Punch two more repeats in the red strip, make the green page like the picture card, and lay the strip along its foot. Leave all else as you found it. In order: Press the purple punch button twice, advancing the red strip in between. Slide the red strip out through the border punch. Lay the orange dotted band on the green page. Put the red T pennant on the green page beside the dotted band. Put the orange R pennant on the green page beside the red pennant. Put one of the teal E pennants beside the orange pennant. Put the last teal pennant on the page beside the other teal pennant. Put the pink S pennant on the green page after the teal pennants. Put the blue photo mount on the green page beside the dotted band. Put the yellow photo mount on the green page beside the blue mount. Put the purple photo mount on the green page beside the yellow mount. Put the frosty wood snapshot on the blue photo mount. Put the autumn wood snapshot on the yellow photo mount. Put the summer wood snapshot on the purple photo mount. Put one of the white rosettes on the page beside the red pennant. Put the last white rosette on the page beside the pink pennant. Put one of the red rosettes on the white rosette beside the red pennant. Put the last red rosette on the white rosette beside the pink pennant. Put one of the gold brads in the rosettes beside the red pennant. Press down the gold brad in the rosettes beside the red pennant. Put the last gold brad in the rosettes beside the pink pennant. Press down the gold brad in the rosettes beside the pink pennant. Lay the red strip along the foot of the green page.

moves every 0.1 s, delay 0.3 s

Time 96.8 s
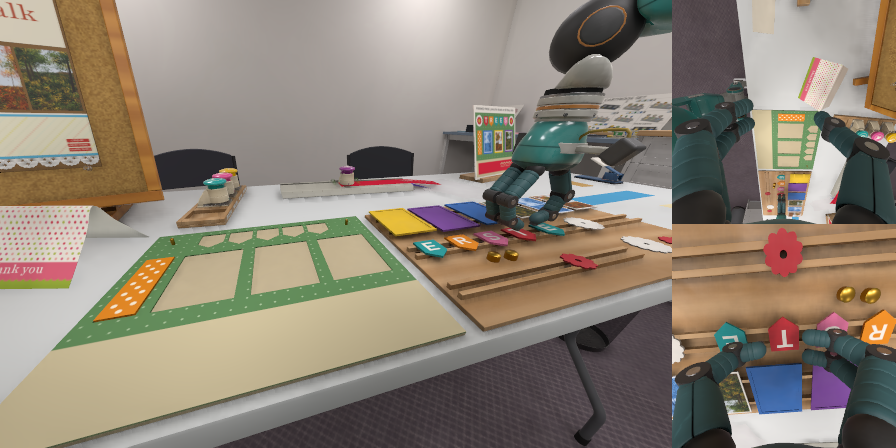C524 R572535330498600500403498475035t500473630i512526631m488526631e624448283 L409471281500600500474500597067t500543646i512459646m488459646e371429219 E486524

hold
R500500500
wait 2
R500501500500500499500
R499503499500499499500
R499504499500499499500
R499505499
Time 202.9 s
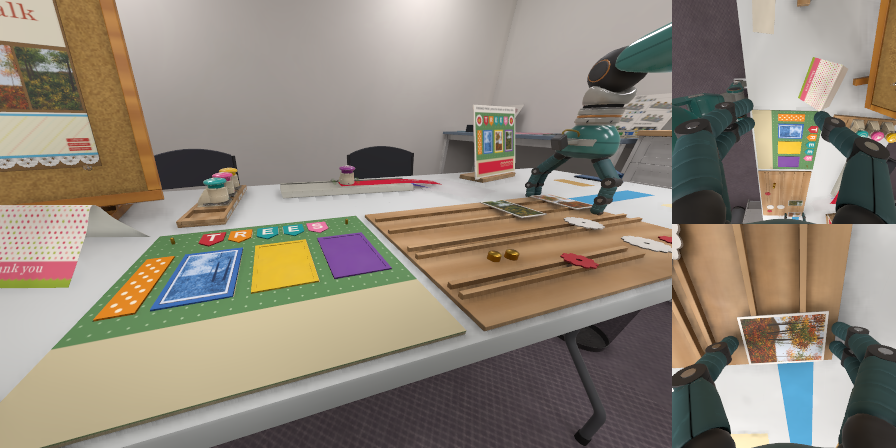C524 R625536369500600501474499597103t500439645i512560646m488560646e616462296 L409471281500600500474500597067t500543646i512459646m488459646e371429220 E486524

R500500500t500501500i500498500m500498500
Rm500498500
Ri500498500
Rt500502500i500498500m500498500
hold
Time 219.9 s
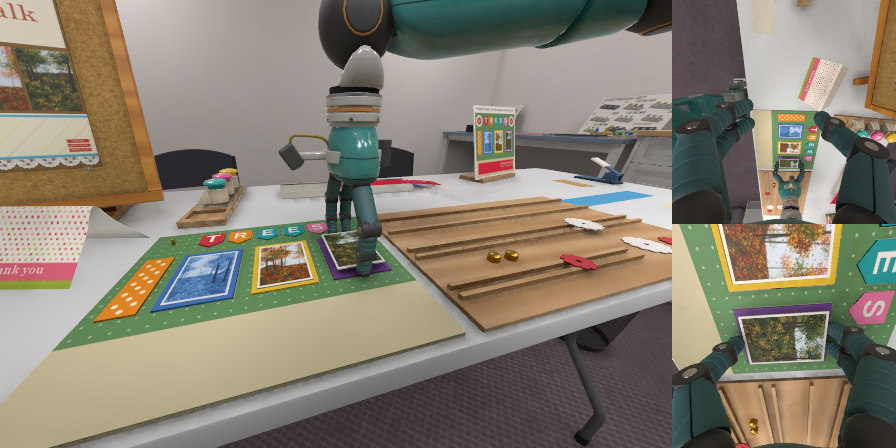C524 R505536318500600501474499597090t500447645i512555647m488555647e579468318 L409471281500600500474500597067t500543646i512459646m488459646e371429219 E486524

hold
Rt500498500
hold
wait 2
R501492500t500509500i500492500m500492500
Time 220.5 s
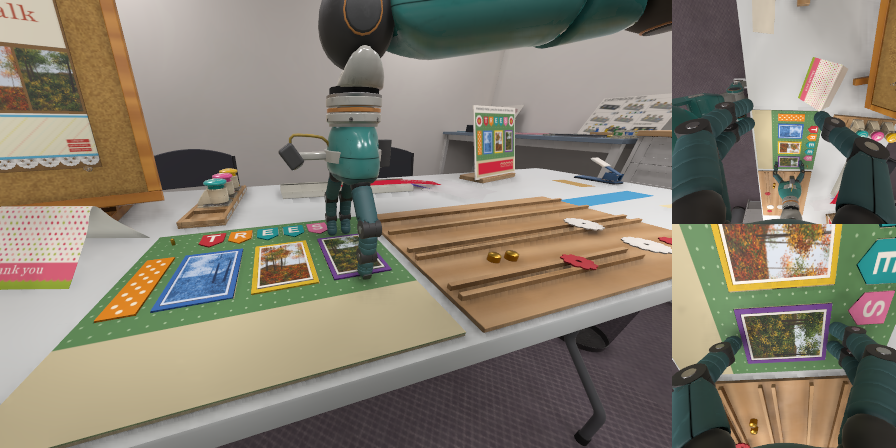C524 R505536318500600501474499597097t500442645i512557647m488557647e579468318 L409471281500600500474500597067t500543646i512459646m488459646e371429219 E486524

R503482501t500512500i500488500m500488500
R516471504t500511500i500488500m500488500
R531466506t500506499i500488493m500488493
R547473509t500504498i500488488m500488488e544477481
R557483511t500504496i500489485m500488485
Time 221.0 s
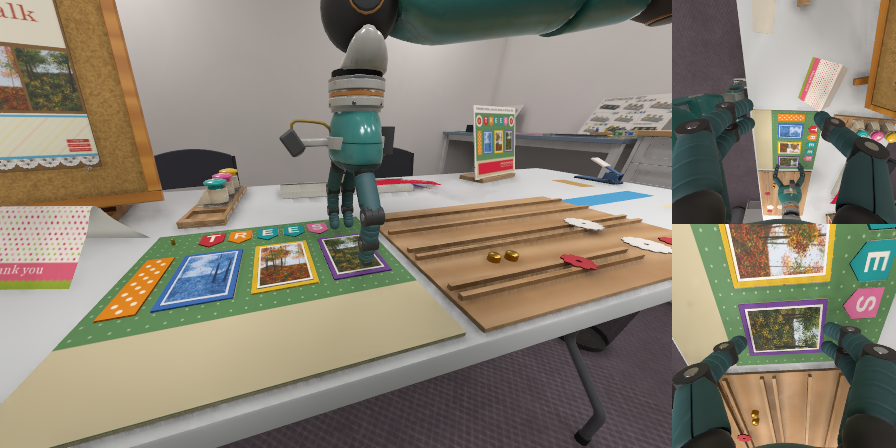C524 R506531318500600501474499597080t500451646i512548647m488549647e580466318 L409471281500600500474500597067t500543646i512459646m488459646e371429219 E486524

R562492512t500506492i500497493m500497493
R563497512t500509488i500497495m500497495
R563500512t500509492i500501500m500501500
R564500512t500503501i500498499m500498499
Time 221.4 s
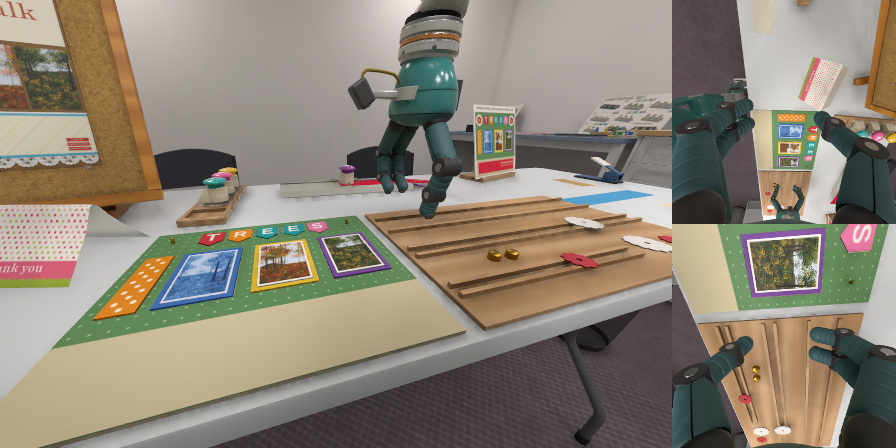C524 R527520323500600501474499597058t500458643i512533633m488533633e598457310 L409471281500600500474500597067t500543646i512459646m488459646e371429220 E486524

R564500512500500500500t500498501i500499499m500499499
R563500513t500500496
R563500513t500502495i500501500m500501500
R564500513t500502498i500498499m500498499
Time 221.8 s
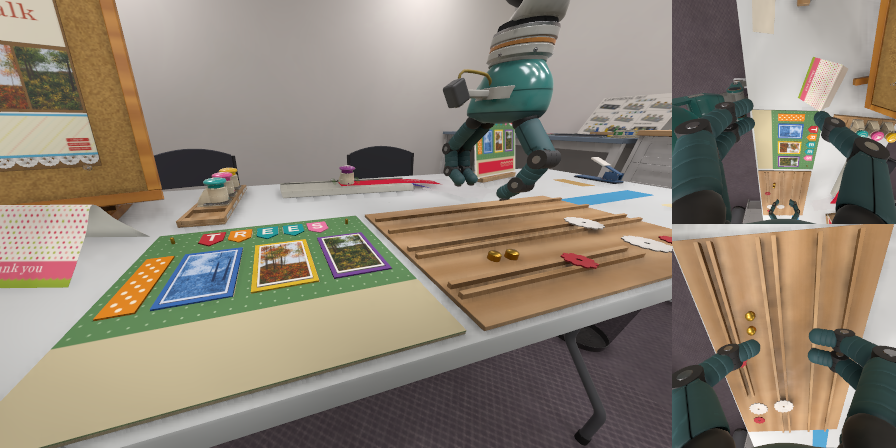C524 R555520328500600501474499597049t500466635i512532632m488532632e618452293 L409471281500600500474500597067t500543646i512459646m488459646e371429219 E486524

R563503512t500501499i500500499m500500499
R562508512
R556518511501500500500i500501500m500501500
R547526509t500500499
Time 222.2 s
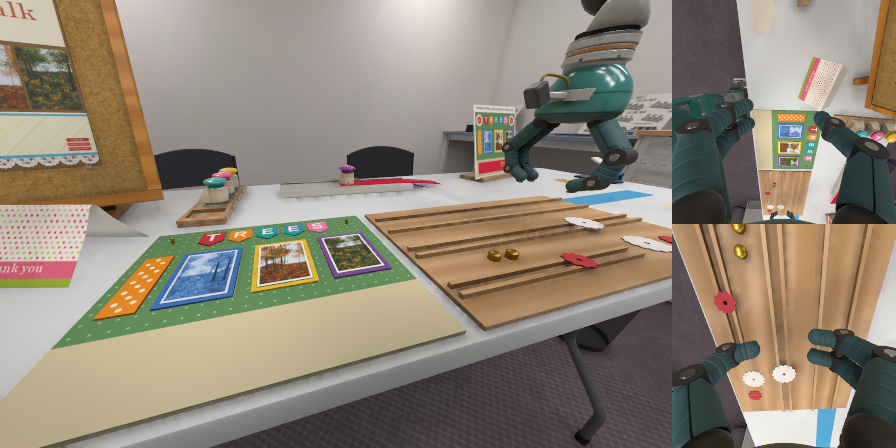C524 R582520334500600501474499597047t500467631i512531631m488531631e627446278 L409471281500600500474500597067t500543646i512459646m488459646e371429219 E486524

R530526506
R514523503
R504517500
R501510500
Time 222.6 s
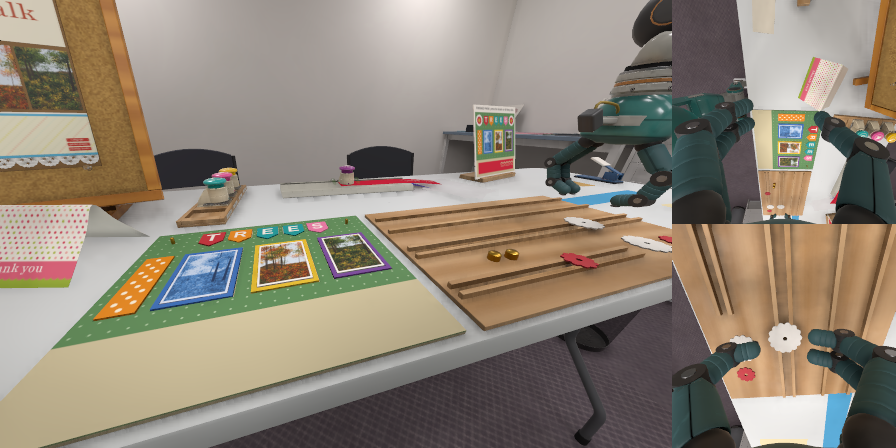C524 R605529338499600501474499597047t500467630i512531630m488531630e630444272 L409471281500600500474500597067t500543646i512459646m488459646e371429219 E486524

R500506500
R500505500
hold
hold
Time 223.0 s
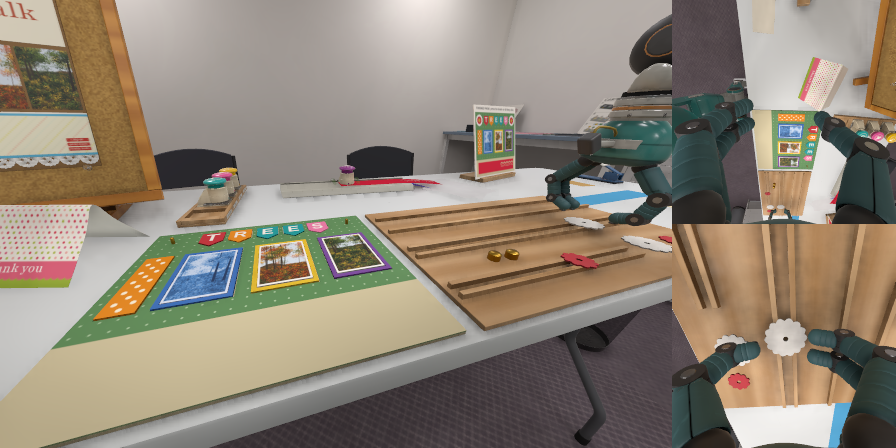C524 R607535339499600501474498596047t500467630i512531630m488531630e629446273 L409471281500600500474500597067t500543646i512459646m488459646e371429220 E486524

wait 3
R500501500
R500503501
R500505501
R500505500
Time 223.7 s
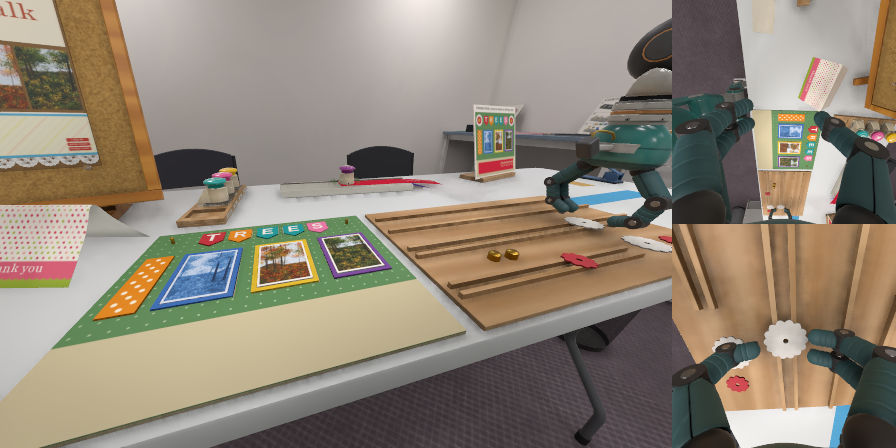C524 R607536339499600502474498596047t500467630i512531630m488531630e629446273 L409471281500600500474500597067t500543646i512459646m488459646e371429220 E486524

R500505500
R500504500
hold
hold
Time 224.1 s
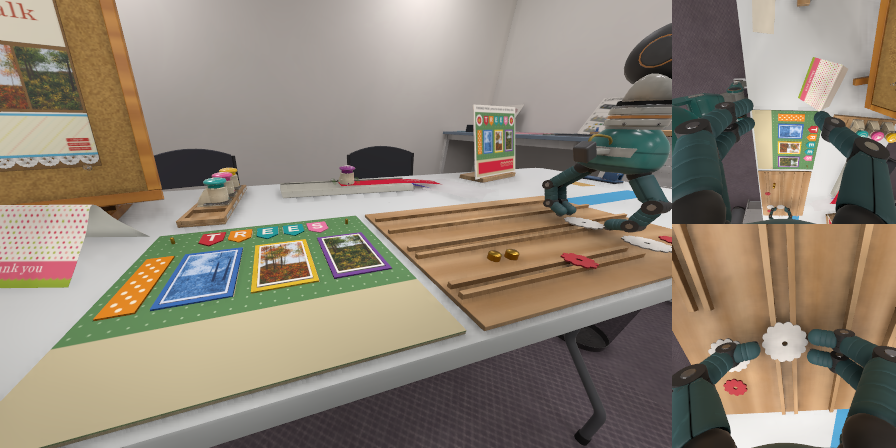C524 R607538339499600501474498596047t500467630i512531630m488531630e629447274 L409471281500600500474500597067t500543646i512459646m488459646e371429220 E486524

Ri500499500m500499500
Rt500508500i500491500m500491500
Rt500501500i500499500m500499500
Rt500502499i500498500m500498500
Rm500495500
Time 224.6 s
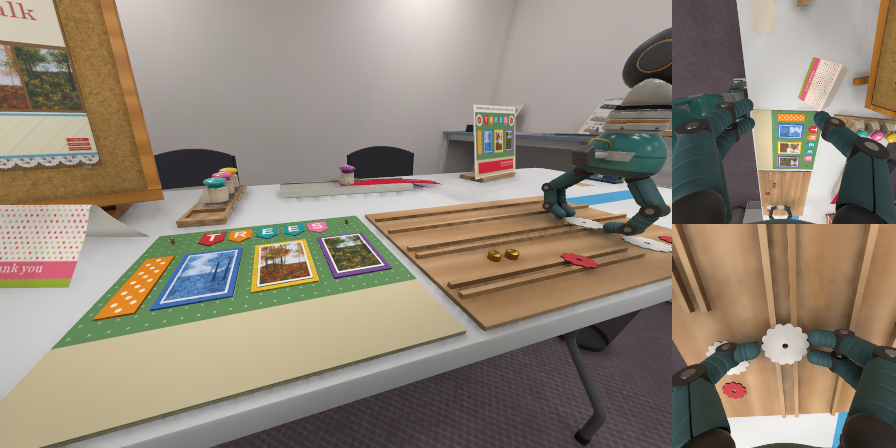C524 R607539339500600501474498596047t500467630i512531630m488531630e629447275 L409471281500600500474500597067t500543646i512459646m488459646e371429220 E486524

Rm500495500
Rm500495500
Rt500502500i500499500m500500499
Rt500503500i500498500
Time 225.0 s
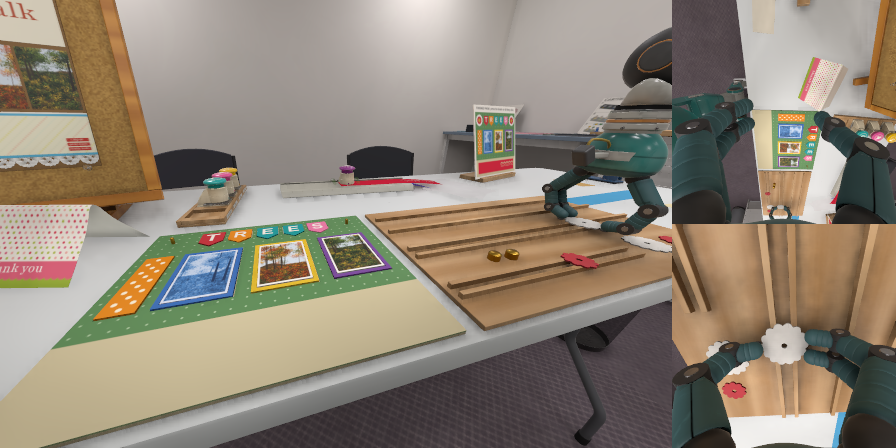C524 R607539339499600501474498596039t500471629i512528630m488527630e629447274 L409471281500600500474500597067t500543646i512459646m488459646e371429220 E486524

Rm500499500
Rm500498500
hold
hold
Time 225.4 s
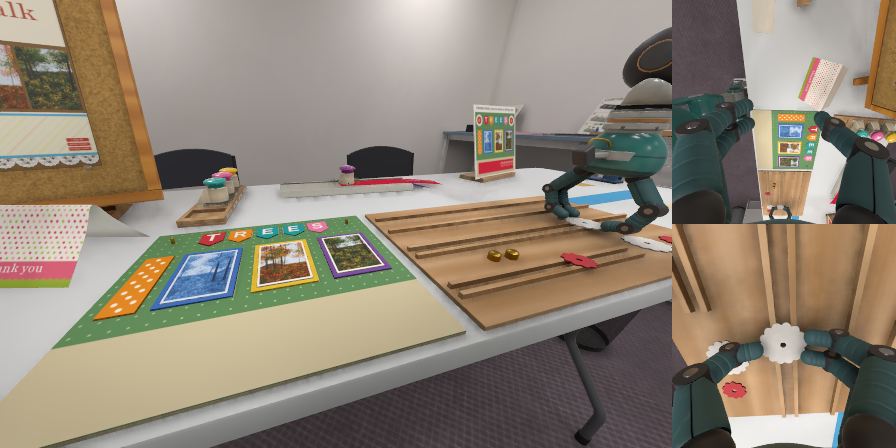C524 R607538339500600502474498596038t500471629i512527630m488525630e629447274 L409471281500600500474500597067t500543646i512459646m488459646e371429220 E486524

R500495500
R499487500
R494476500
R486468499
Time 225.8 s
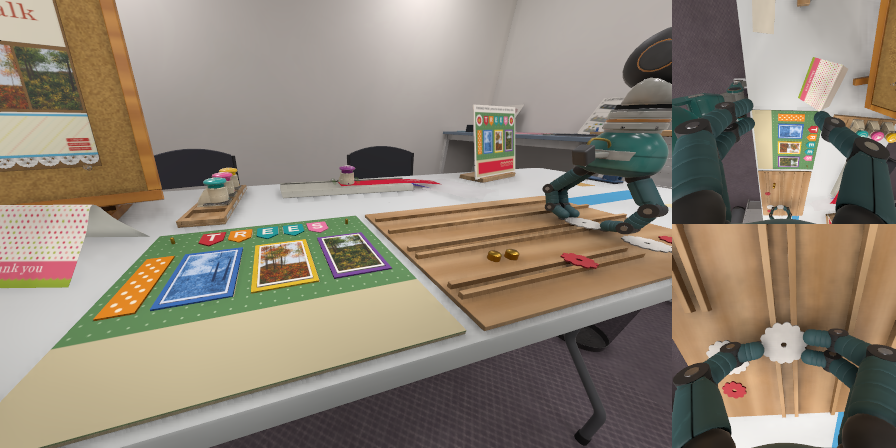C524 R607538339500600501474499596037t500471630i512526631m488525631e629447274 L409471281500600500474500597067t500543646i512459646m488459646e371429220 E486524

R469467498
R453471496
R442481495
R437491495e488507526
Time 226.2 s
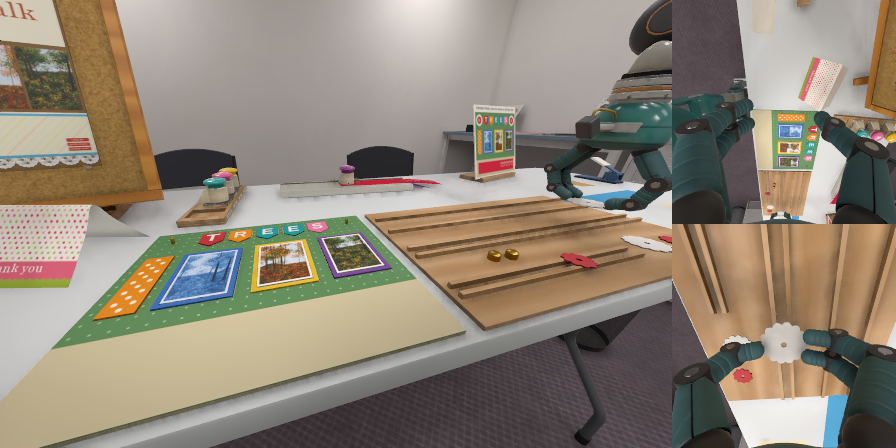C524 R602527338499600502474498597037t500471630i512526631m488525631e629445272 L409471281500600500474500597067t500543646i512459646m488459646e371429220 E486524

R434497495e484510533
R433498495e479512537
R434501494e475514539
R435500495e470515540
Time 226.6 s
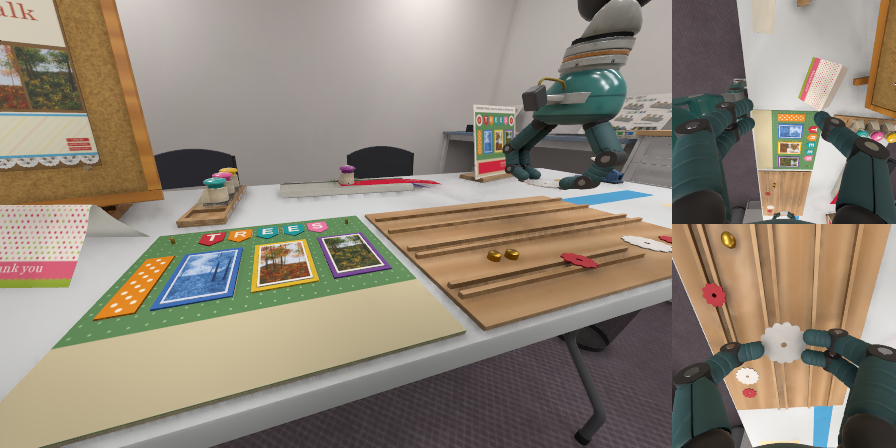C524 R577520336500600502474498597037t500472630i512526631m488525631e627446278 L409471281500600500474500597067t500543646i512459646m488459646e371429220 E486524

R435500494e464513540
R435501494e459513539
R435501495e453510537
R435500495
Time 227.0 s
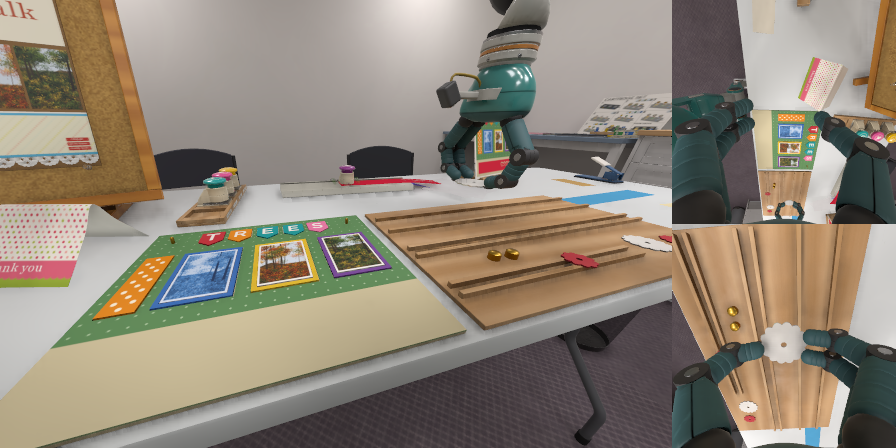C524 R548520334500600502474498597037t500472630i512526631m488525631e616452295 L409471281500600500474500597067t500543646i512459646m488459646e371429220 E486524

R436499495
R435501494
R434501494500500500500
R435500495e438503515
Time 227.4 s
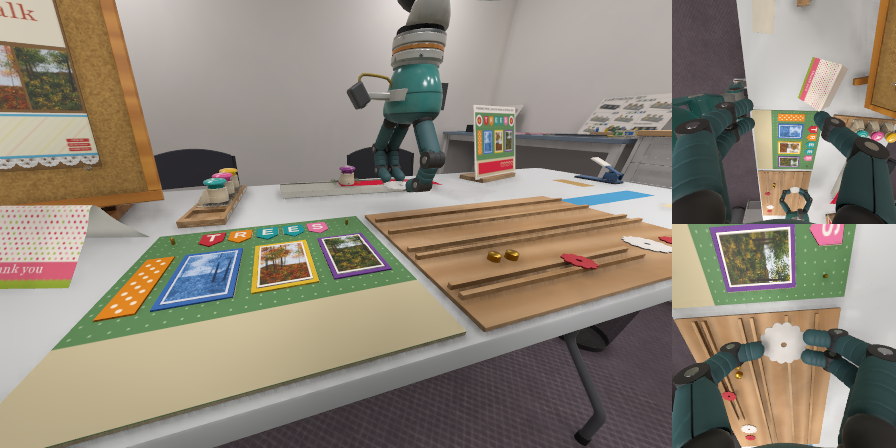C524 R520520331499600502474498597037t500472630i512526631m488525631e596457311 L409471281500600500474500597067t500543646i512459646m488459646e371429219 E486524

R435500495t500503499i500499500e436502510
R436500495e437502504
R436500495e437502498
R434500495e435502492
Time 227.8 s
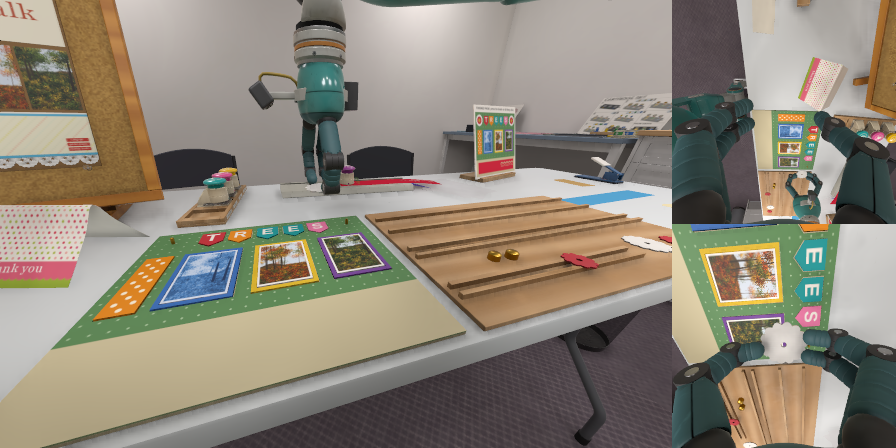C524 R492520329500600501474499597037t500472630i512526631m488525631e570460320 L409471281500600500474500597067t500543646i512459646m488459646e371429220 E486524

R435504494e436504487
R437509494e437506482
R444516496e443510478
R453523497
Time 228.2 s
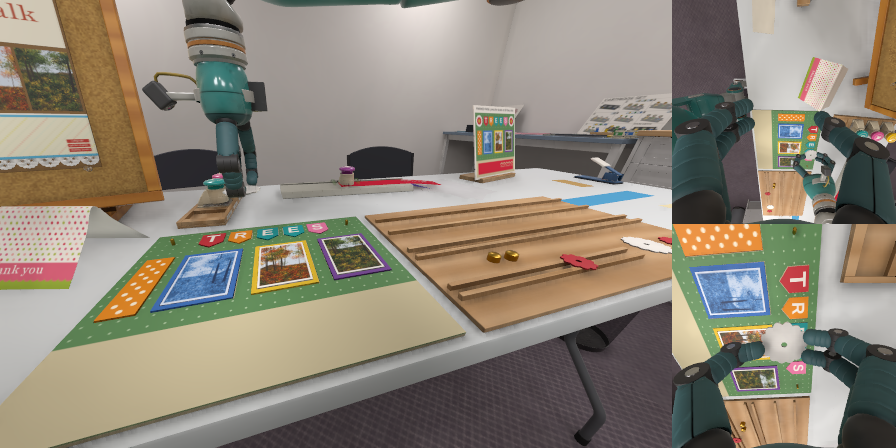C524 R464521326500600501474499597037t500472630i512526631m488525631e542461319 L409471281500600500474500597067t500543646i512459646m488459646e371429219 E486524

R470526498
R485526499
R494518501
R498513500
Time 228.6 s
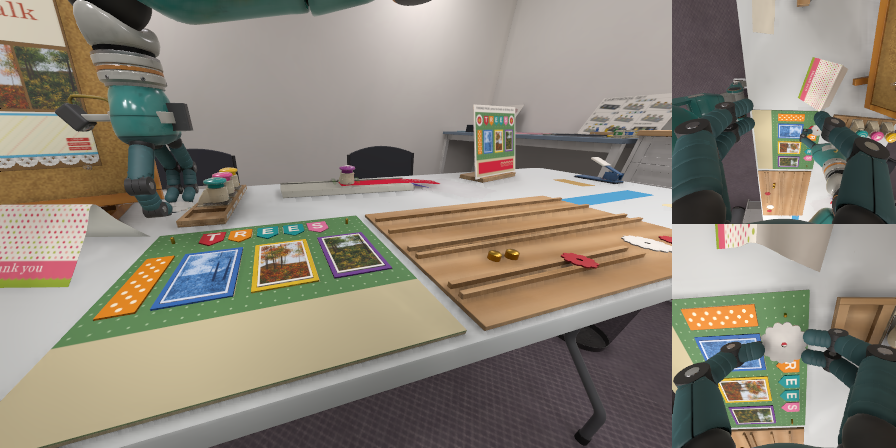C524 R441528324500600501474499597037t500472630i512526631m488525631e516465310 L409471281500600500474500597067t500543646i512459646m488459646e371429220 E486524

R500509501
R500506501
R500503500
hold
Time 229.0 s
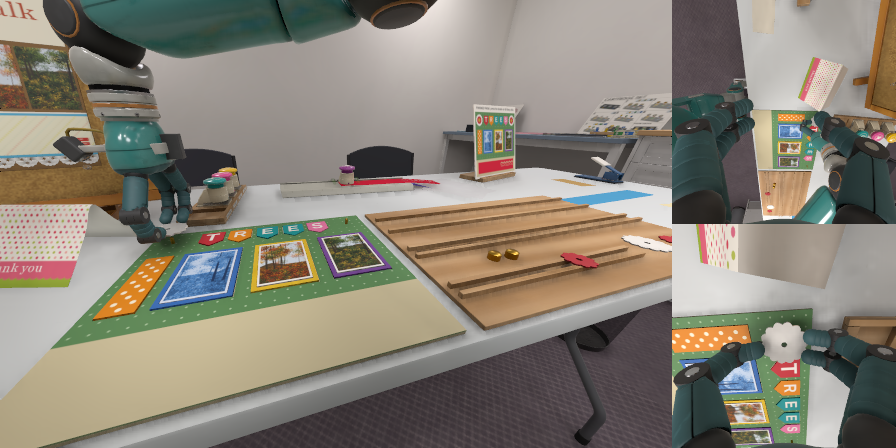C524 R439535324500600501474499597037t500472630i512526631m488525631e511470306 L409471281500600500474500597067t500543646i512459646m488459646e371429220 E486524

hold
hold
hold
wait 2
R501501500
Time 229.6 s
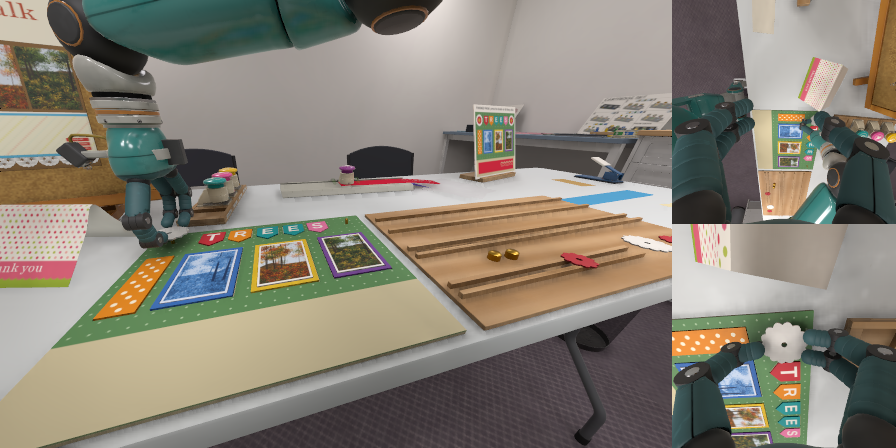C524 R439536324499600501474499597037t500472630i512526631m488525631e511471306 L409471281500600500474500597067t500543646i512459646m488459646e371429220 E486524

R501502500
R501504500
R501505500501500500500
R500506500
R500506500
R500505500
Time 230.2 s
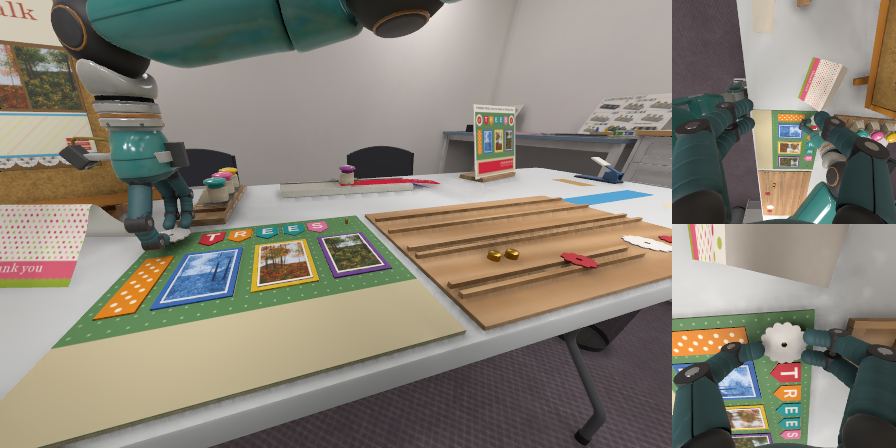C524 R439538324499600501474498597037t500472630i512526631m488525631e512471306 L409471281500600500474500597067t500543646i512459646m488459646e371429220 E486524

hold
hold
R500500500
Rt500501500i500499500m500499500
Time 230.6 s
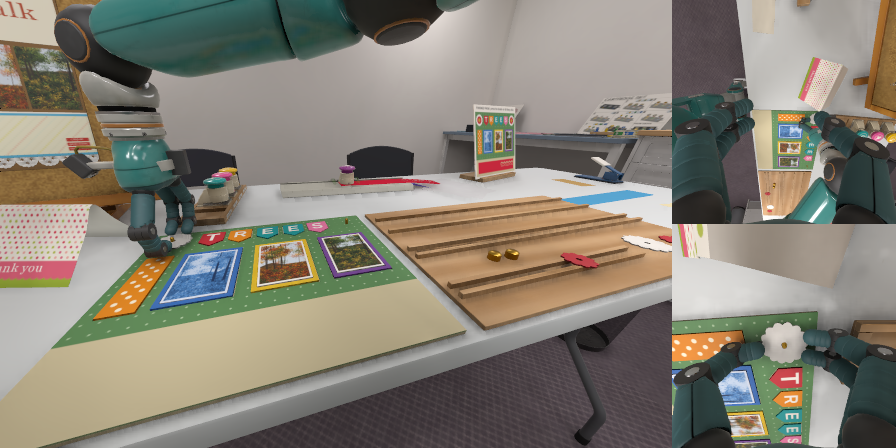C524 R439540324499600502474498597037t500472630i512526631m488525631e512473306 L409471281500600500474500597067t500543646i512459646m488459646e371429220 E486524

Rt500499500i500501500m500501500
Rt500498500i500502500m500502500
Rt500497500i500503500m500503500
Rm500504500
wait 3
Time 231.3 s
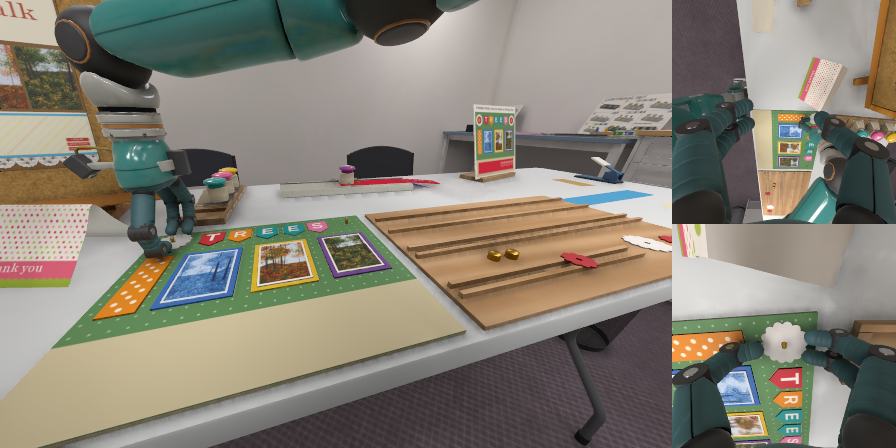C524 R439540324499600502474498597040t500470630i512528631m488527631e512473306 L409471281500600500474500597067t500543646i512459646m488459646e371429220 E486524

hold
R500491500t500498500i500502500m500502500
R502481500
R513467500t500499500e516479512
R527459500e531474520
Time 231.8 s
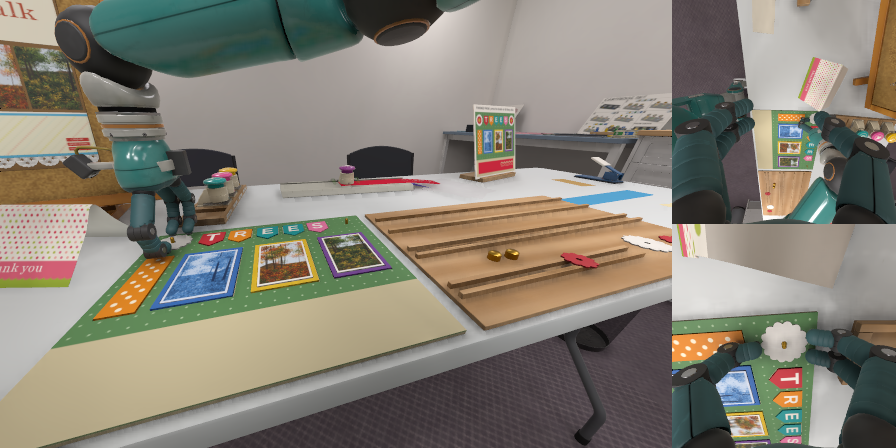C524 R439540324499600502474498597043t500469630i512529631m488530631e512473306 L409471281500600500474500597067t500543646i512459646m488459646e371429220 E486524

R544463500499500500500e547477525
R558476499e559486524
R565487500e565491520
R566495499
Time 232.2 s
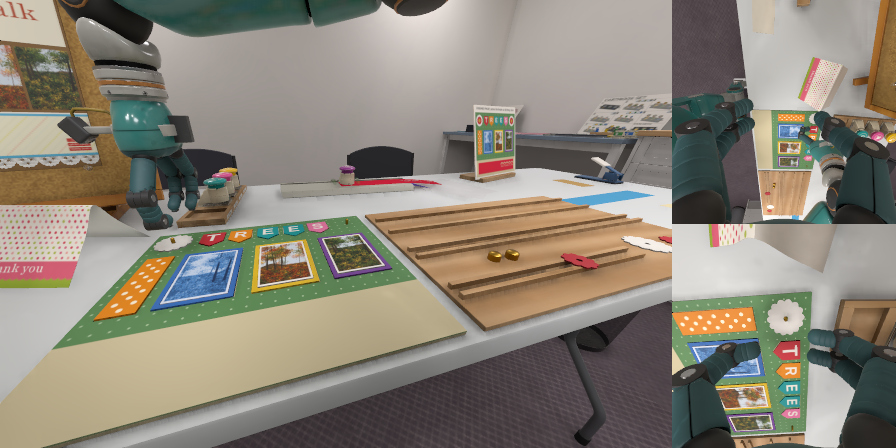C524 R445527324499600503474497597046t500468630i512531631m488531631e519465311 L409471281500600500474500597067t500543646i512459646m488459646e371429220 E486524

R568500498
R567499499
R568501499e566495496
R568501499
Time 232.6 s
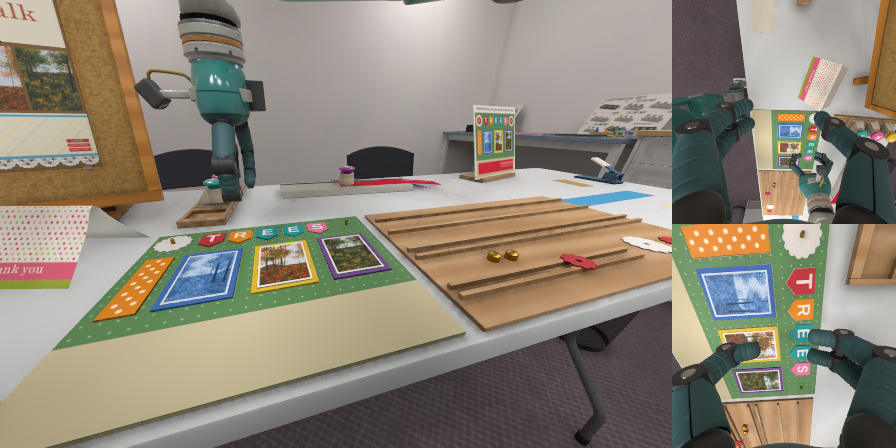C524 R471520324499600502474497597046t500468630i512531631m488531631e546461320 L409471281500600500474500597067t500543646i512459646m488459646e371429219 E486524

R566501499
R567500499
R567500499
R567500499
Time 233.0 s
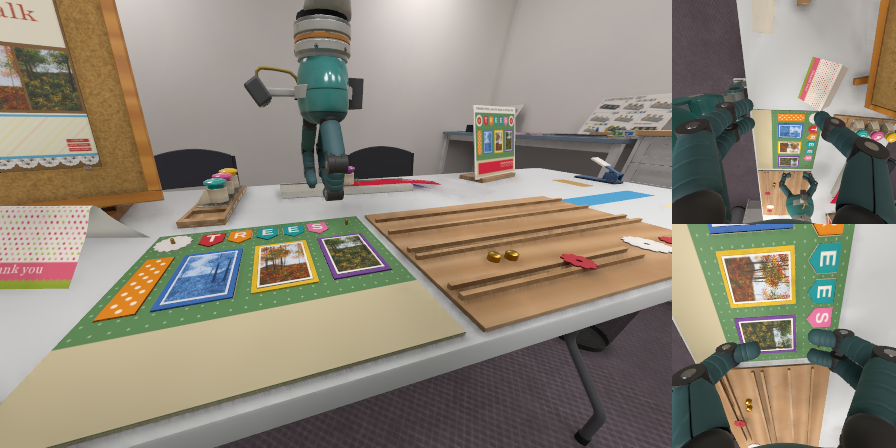C524 R500520324499600503474497597046t500468630i512531631m488531631e575459319 L409471281500600500474500597067t500543646i512459646m488459646e371429219 E486524

R566500499e555486461
R565500499e549482456
R566500500
R566500500
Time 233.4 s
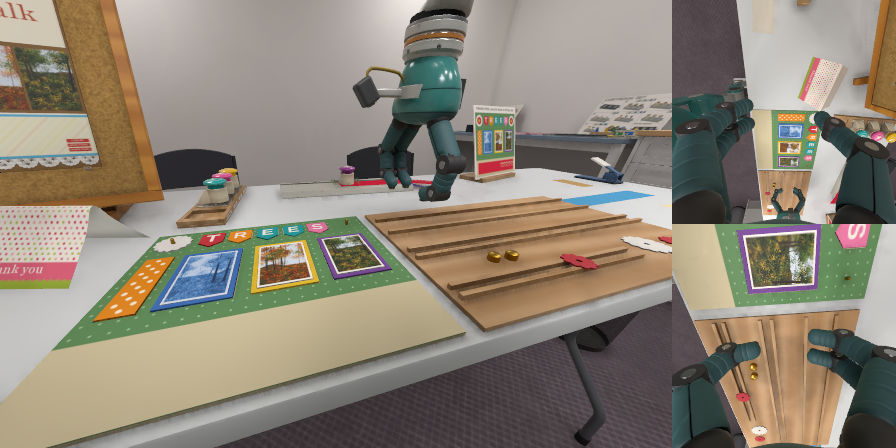C524 R529520323499600502474497597046t500468630i512531631m488531631e602456307 L409471281500600500474500597067t500543646i512459646m488459646e371429219 E486524

R566499500
R566500499
R566500499
R566500500
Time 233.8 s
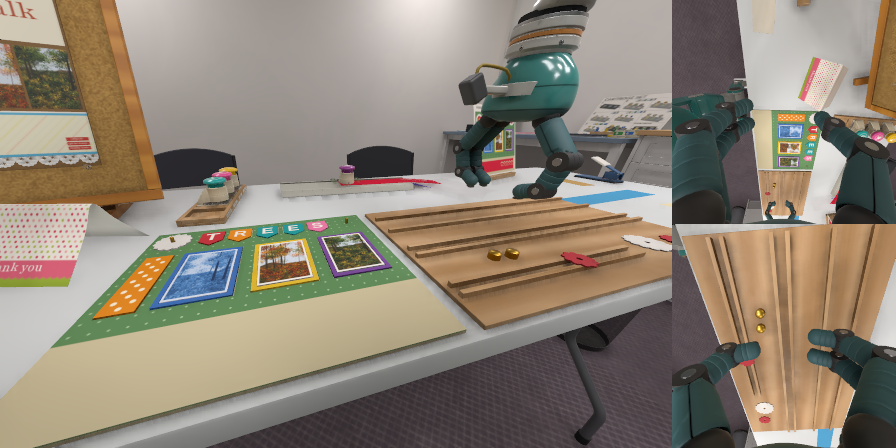C524 R557520323499600502474498596046t500468630i512531631m488531631e622448287 L409471281500600500474500597067t500543646i512459646m488459646e371429220 E486524

R567503500
R565508500
R559519499500500500500
R550528499e502501493
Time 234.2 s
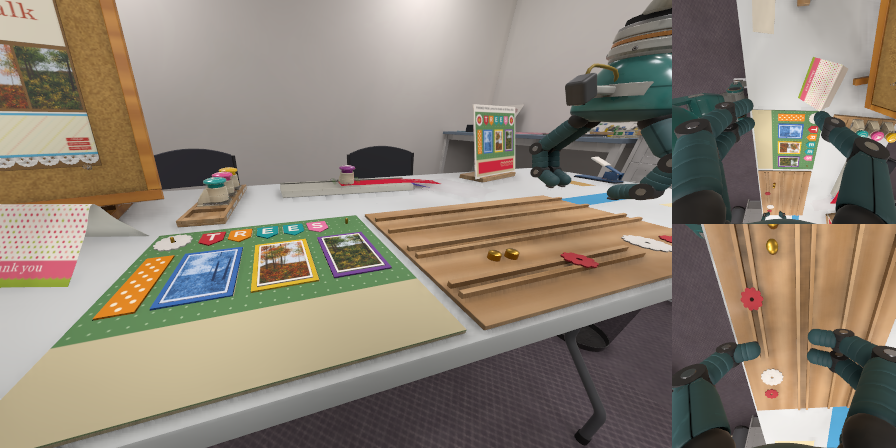C524 R586520323500600502474498596046t500468630i512531631m488531631e631441266 L409471281500600500474500597067t500543646i512459646m488459646e371429220 E486524

R532530500
R515526501
R506519499
R501511499
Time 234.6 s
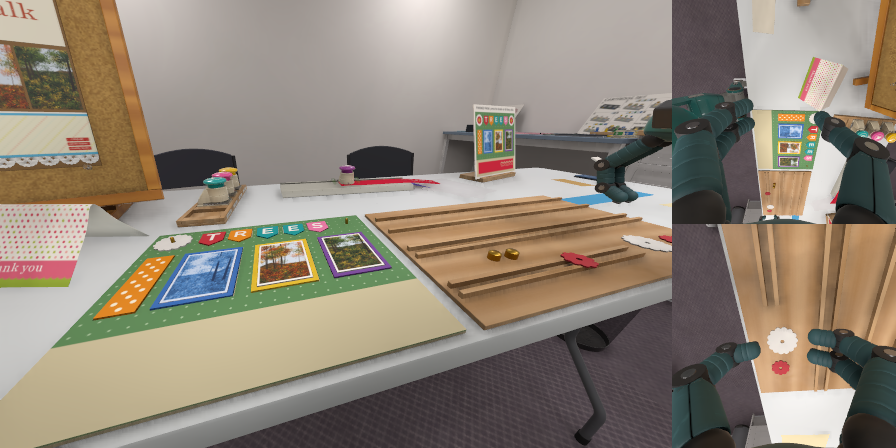C524 R611528323499600501474499597046t500468630i512531631m488531631e632437258 L409471281500600500474500597067t500543646i512459646m488459646e371429220 E486524

R499507500
R499505500
R500503500
hold
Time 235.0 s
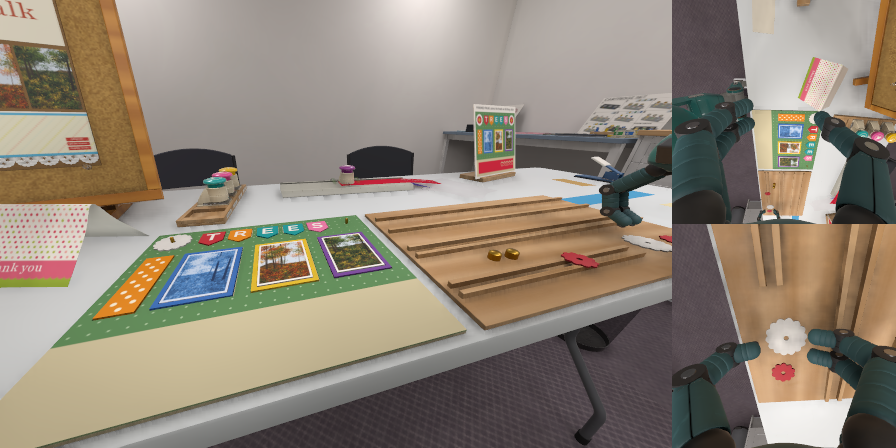C524 R616536323499600501474498596046t500468630i512531631m488531631e632439260 L409471281500600500474500597067t500543646i512459646m488459646e371429220 E486524

hold
hold
hold
R500501501
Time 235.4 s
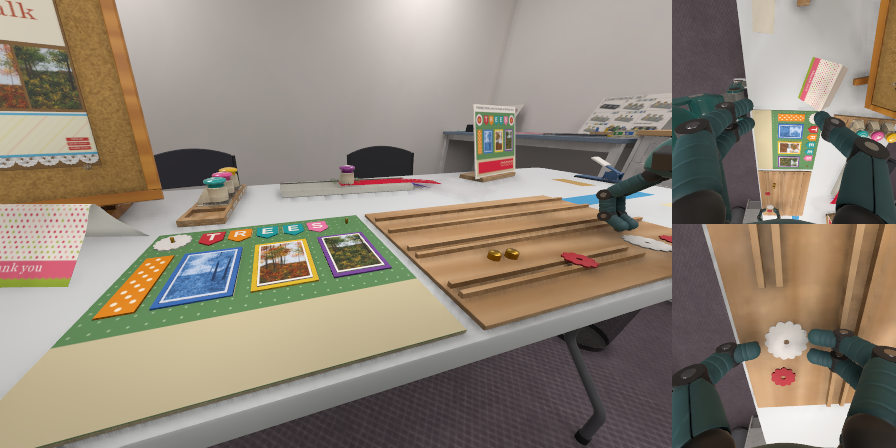C524 R615537323500600501474498596046t500468630i512531631m488531631e632440261 L409471281500600500474500597067t500543646i512459646m488459646e371429220 E486524

R501503502
R501505502
R501505501
R501506500
R500504500
hold
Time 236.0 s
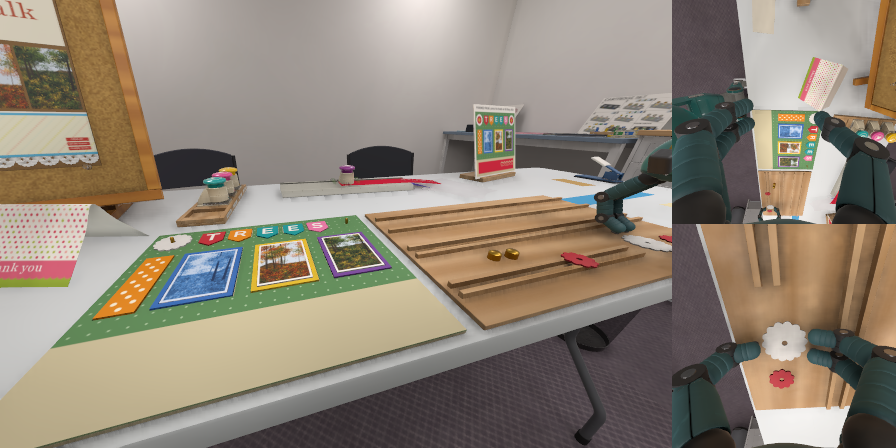C524 R616539324499600501474498596046t500468630i512531631m488531631e632440262 L409471281500600500474500597067t500543646i512459646m488459646e371429220 E486524

R500500500
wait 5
Rt500507500i500495500m500492500
Rt500510500m500490500
Rt500506500i500495500m500495500
Rt500499500i500495500m500499500
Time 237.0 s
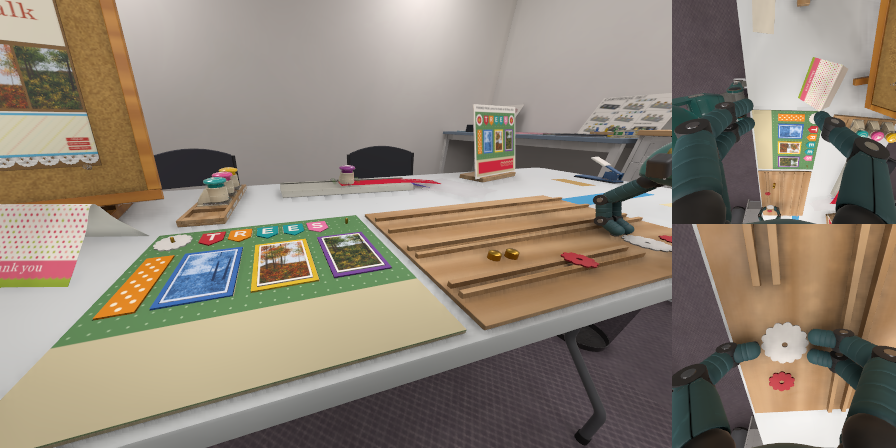C524 R616540324500600502474498596046t500468630i512531631m488531631e632440262 L409471281500600500474500597067t500543646i512459646m488459646e371429220 E486524

Rt500500499i500498499m500498499
Rm500497499
R500501500t500503499
hold
R500502500t500502499
hold
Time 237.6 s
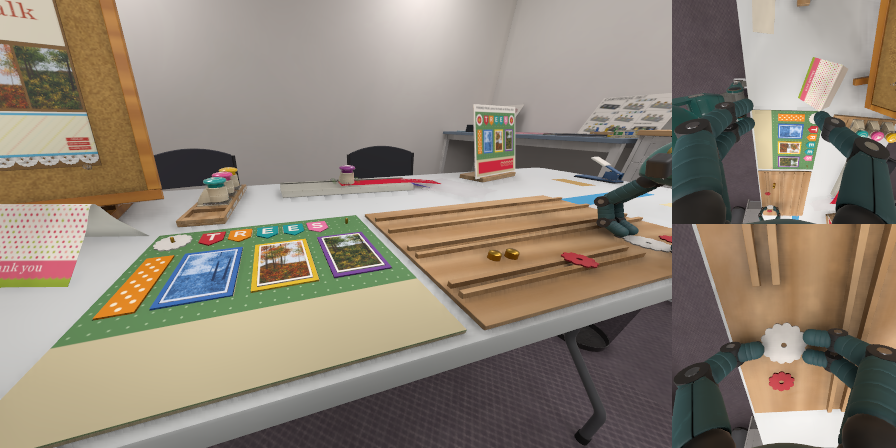C524 R616540324500600502474498596038t500472630i512526631m488526631e632440262 L409471281500600500474500597067t500543646i512459646m488459646e371429220 E486524

R500501500
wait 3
R500495500
R499488500
R495476501
R488466502
R471463505
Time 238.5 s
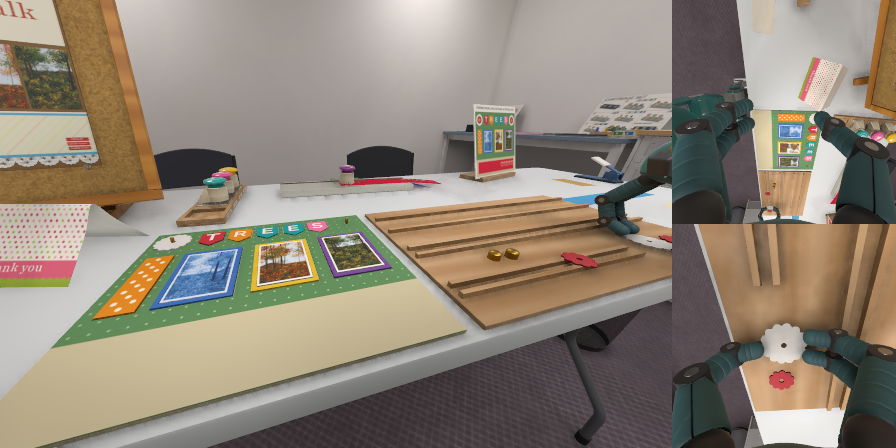C524 R616538324500600502474498596038t500471630i512526630m488526631e632440262 L409471281500600500474500597067t500543646i512459646m488459646e371429220 E486524

R455468508
R443479511
R438490511
R435496511
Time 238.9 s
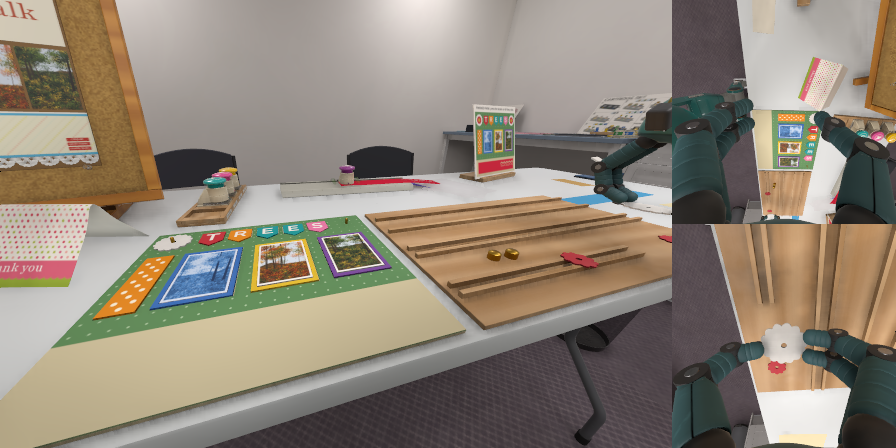C524 R607525325500600502474498596038t500471630i512526630m488526631e632438259 L409471281500600500474500597067t500543646i512459646m488459646e371429220 E486524

R434499511
R435500512
R434501512e473520550
R435501511e465517550
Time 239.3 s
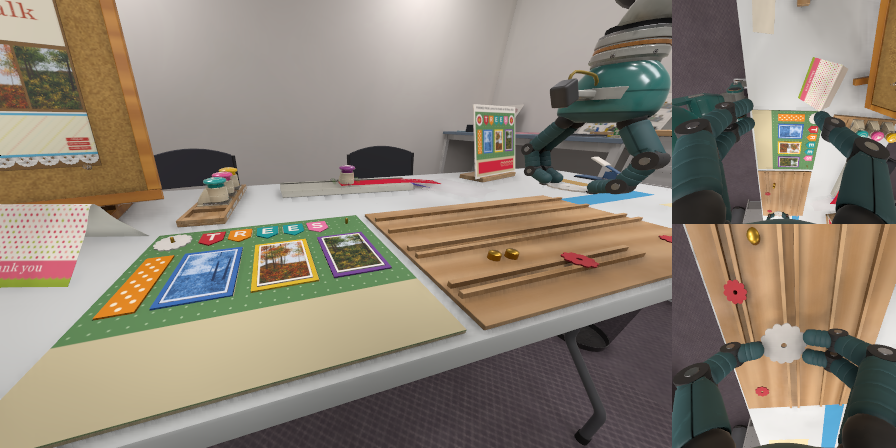C524 R580520330500600502474498597038t500471630i512526630m488526631e629443272 L409471281500600500474500597067t500543646i512459646m488459646e371429220 E486524

R435500511e461515547
R435500511e454514545
R436501511500500500500
R435504511
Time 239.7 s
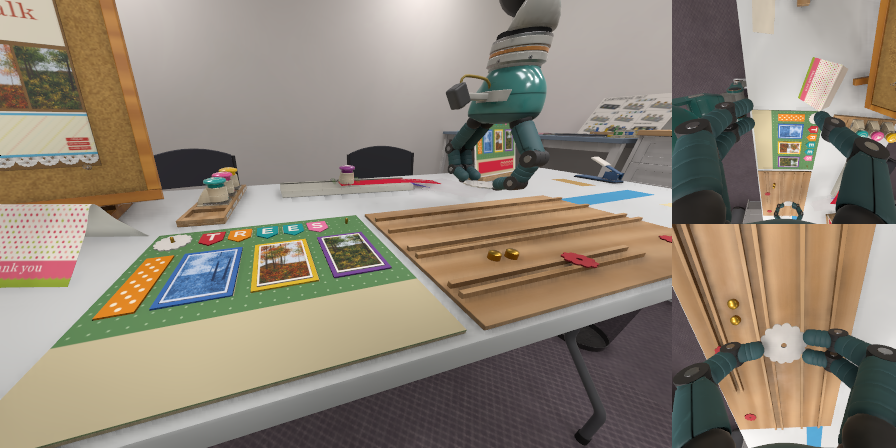C524 R552520334500600502474498597038t500471630i512526630m488526631e618452293 L409471281500600500474500597067t500543646i512459646m488459646e371429220 E486524

R437507511
R443515510
R453523508
R468526505e469513510
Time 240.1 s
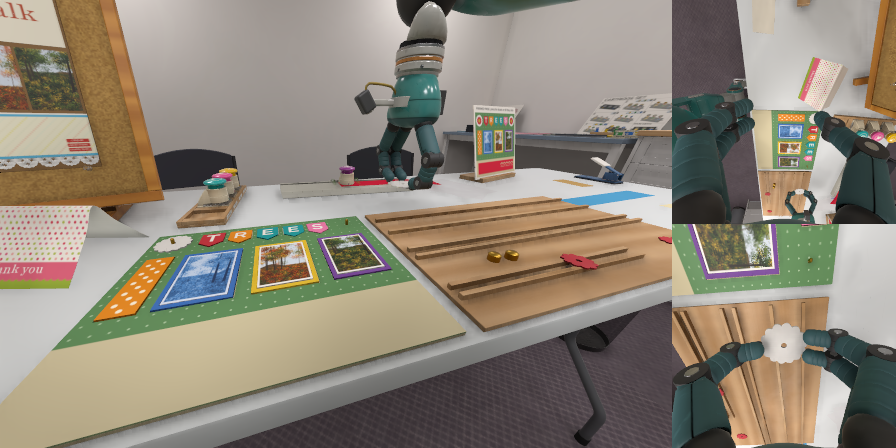C524 R523522339500600501474499597038t500471630i512526630m488526631e597459311 L409471281500600500474500597067t500543646i512459646m488459646e371429219 E486524

R483524503
R494518501
R499513501
R500509500
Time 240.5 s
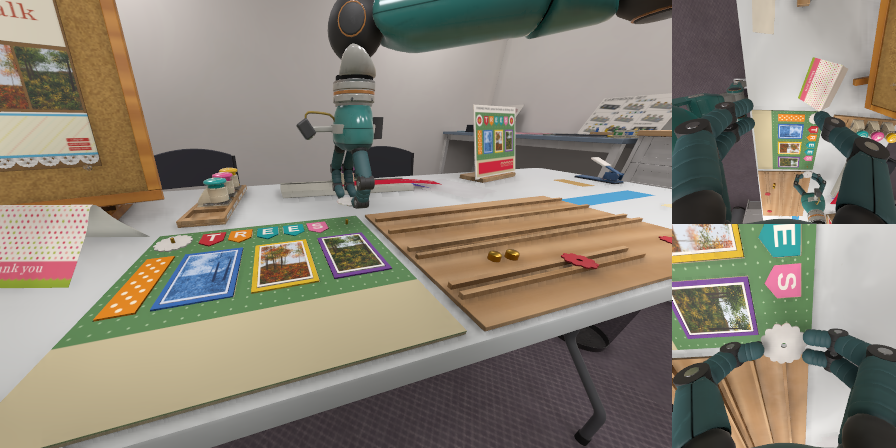C524 R506531342500600501474499597038t500471630i512526630m488526631e577465319 L409471281500600500474500597067t500543646i512459646m488459646e371429220 E486524

R500507500
hold
hold
hold
